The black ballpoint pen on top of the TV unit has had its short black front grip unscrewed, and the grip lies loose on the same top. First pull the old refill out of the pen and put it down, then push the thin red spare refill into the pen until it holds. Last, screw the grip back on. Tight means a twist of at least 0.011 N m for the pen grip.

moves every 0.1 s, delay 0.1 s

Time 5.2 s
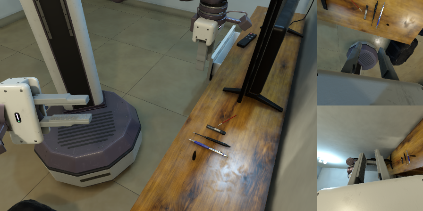C545 R472573319600500503501594466026e373533359 L531596382500600500452500412044e474552430

R499520501e501521499 L499520501e501522500
R499521501e501520499 L499521501e501522500
R498521501e502519498 L499522501e501521500
R498520501e502519498 L499520500e501521499
R499518501e501521499 L499519500e501521499
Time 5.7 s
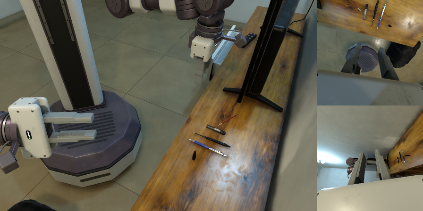C545 R472586319600500503501594466026e374546359 L531608382500600500452500412044e474566430

R499520501e501521499 L499520500e501521499
R499520501e501520499 L500520501e501521499
R499521501e503519498 L500521501e501521500
R499520501e502520499 L499521501e501521500
R499518501e501521500 L499519501e501521499
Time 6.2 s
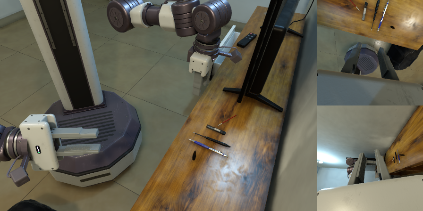C545 R472597319600500503501594466026e374556359 L531619382500600500452500412044e475575429

R499520501e501521499 L499520500e501521499
R499521502e502520498 L499521500e501521500
R499520501e501520499 L499521500e501521500
R499519501e501520499 L500520501e501521499
R499520501e502520498 L500521501e501521499
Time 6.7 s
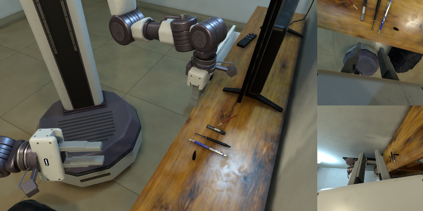C545 R472608320600500503501594466026e374567359 L531630382500600500452500412044e475586430

R499521501e502520499 L499521500e501521500
R500520501e501520499 L499520500e501521500
R499519501e501521499 L499519501e501521499
R499519501e501521499 L500519501e501521499
R499520501e502520499 L500521500e501521500
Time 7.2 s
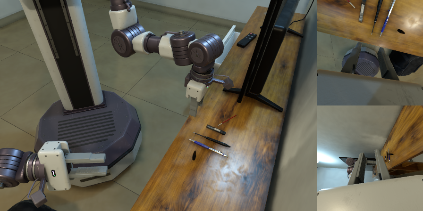C545 R472619319600500503501594466026e374579359 L531641383500600500452500412044e475598430

R499520501e501520499 L500520500e501521500
R499519501e501520499 L499520501e500521500
R499520501e501520499 L499520501e500521500
R499519501e501521500 L499520500e501521499
R499516501e498524502 L499516500e501521498
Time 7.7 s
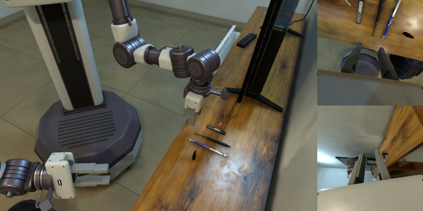C545 R472630320600500503501594466026e373590359 L531652383500600500452500412044e475609429

R499512501e497522503 L500512500e502518498
R499508501e498513501 L500508501e501512499
Re501504499
L499501500
L499500500
